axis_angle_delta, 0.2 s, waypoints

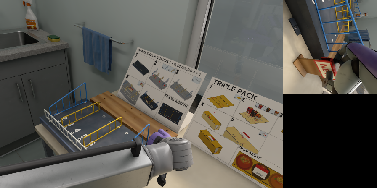R 864 17 917, 62 14 -77, -23 97 -1, 0, tips 18 37 104, 19 57 104, 7 33 76, -8 29 69, -17 31 62. Base. Camera 470 -341 1474, 51 68 -53, 82 -56 8

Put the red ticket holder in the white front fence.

position: -0.4 0.2 4.8; rotation: 0.04 0.03 -1.00 4.1; thumb: 0.0 0.1 -0.1; index: 0.1 -0.4 -0.2; middle: 0.0 0.0 0.1; ring: 0.0 0.0 -0.1; little: 0.1 0.0 0.1
base: 0.0 0.0 0.0
